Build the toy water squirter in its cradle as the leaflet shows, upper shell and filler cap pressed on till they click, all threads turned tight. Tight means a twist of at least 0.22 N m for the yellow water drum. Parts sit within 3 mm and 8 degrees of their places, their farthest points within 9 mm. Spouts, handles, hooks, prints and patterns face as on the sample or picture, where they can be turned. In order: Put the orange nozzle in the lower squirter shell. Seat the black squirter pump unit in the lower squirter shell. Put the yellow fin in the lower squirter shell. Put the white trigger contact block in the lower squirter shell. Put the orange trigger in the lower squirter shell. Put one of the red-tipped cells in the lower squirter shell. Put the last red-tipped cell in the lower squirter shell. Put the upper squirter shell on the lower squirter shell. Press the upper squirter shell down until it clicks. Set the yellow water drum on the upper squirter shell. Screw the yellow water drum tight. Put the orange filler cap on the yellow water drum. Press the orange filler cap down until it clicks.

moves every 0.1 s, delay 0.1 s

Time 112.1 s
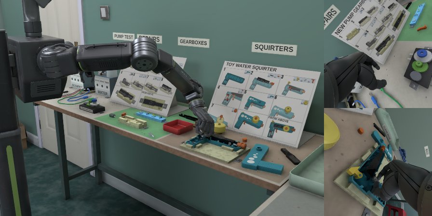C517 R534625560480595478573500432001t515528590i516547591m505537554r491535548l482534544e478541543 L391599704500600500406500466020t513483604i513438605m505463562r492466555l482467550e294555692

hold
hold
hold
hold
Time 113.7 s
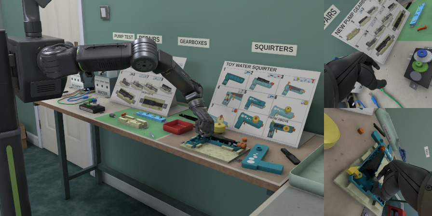C517 R534625560479595478573500432001t515529590i515547591m505537554r491535548l482534544e478542542 L391599704500600500406500466020t513483604i513438605m505463562r492466555l482467550e294555692

R499501500499505497500
R498502500498509495500
R498503500498512494500
R498504500497514493500
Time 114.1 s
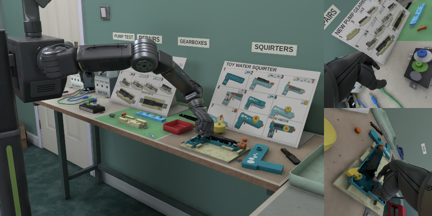C517 R534625560482596478568496427001t514529590i516547591m505537554r491535548l482534544e478542543 L391599704500600500406500466020t513483604i513438605m505463562r492466555l482467550e294555692

R498504499497514493500e501508516
R498504499498511495500e500503516
R498504499498508497500
R498503500499505498500
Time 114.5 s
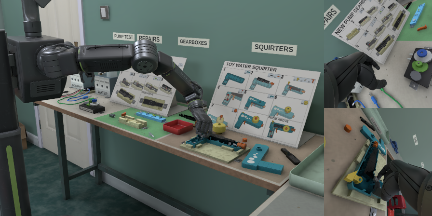C517 R534626560485596477556489418000t513529589i516548592m505537554r491535548l482534544e478544548 L391599704500600500406500466020t513483604i513438605m505463562r492466555l482467550e294555692

hold
hold
hold
hold
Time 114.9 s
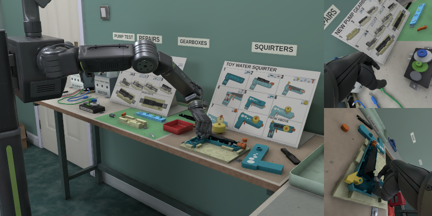C517 R534626560486596477553488416000t513530589i516548592m505537554r491535548l482534544e478544549 L391599704500600500406500466020t513483604i513438605m505463562r492466555l482467550e294555692

hold
Rt503502500i501494498
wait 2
R499504499
R499505499
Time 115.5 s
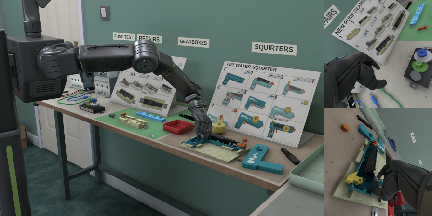C517 R534626560486596477553488416001t514529590i516547592m505537554r491535548l482534544e478544549 L391599704500600500406500466020t513483604i513438605m505463562r492466555l482467550e294555692

R499505499500499501500
hold
hold
hold
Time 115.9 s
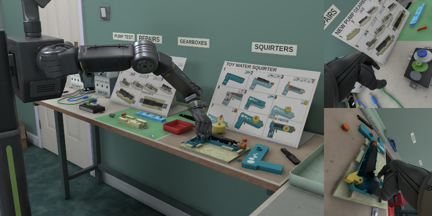C517 R534626560486596477553488416001t514529590i516547591m505537554r491535548l482534544e478544549 L391599704500600500406500466020t513483604i513438605m505463562r492466555l482467550e294555692

hold
hold
hold
R499506500501501500500
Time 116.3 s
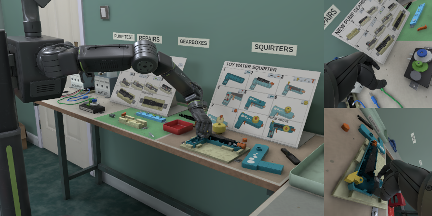C517 R534626560486596477554488416001t514528590i516547591m505537554r491535548l482534544e478544549 L391599704500600500406500466020t513483604i513438605m505463562r492466555l482467550e294555692

R499507500
R499508500
R499509500501500500500
hold
